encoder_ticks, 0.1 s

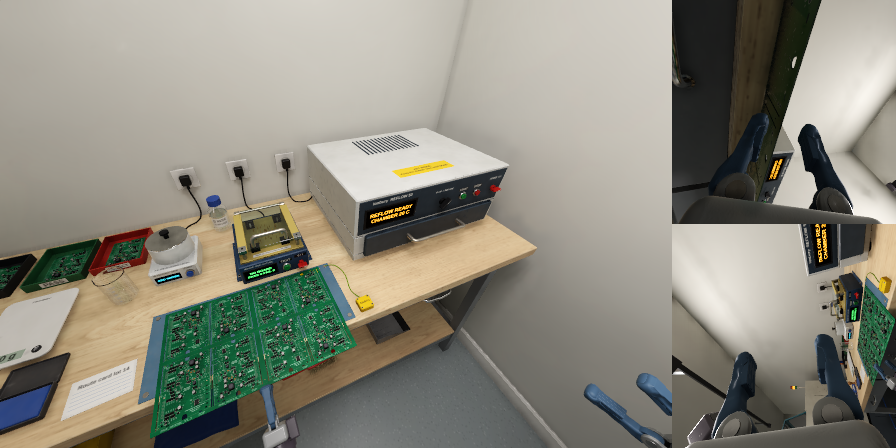R joints 73 124 85 124 -34 -32 4, 328 -395 324, 84 50 20, 18 10 -98, 60. L joints 11 0 126 73 -76 -14 -77, 450 130 64, 89 30 34, -32 -11 94, 31. Torso joints 481. Base. Head -5 38. Camera 246 -7 699, 78 -6 -62, -8 -100 0
2877,3462,3013,3461,1665,1689,2094,60,2168,2051,3480,2880,1187,1885,1176,31,481,0,0,2048,1995,2484

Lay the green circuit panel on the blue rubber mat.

2876,3462,3012,3461,1665,1690,2094,60,2059,2053,3459,3029,1182,1824,1068,46,481,0,0,2048,1995,2484
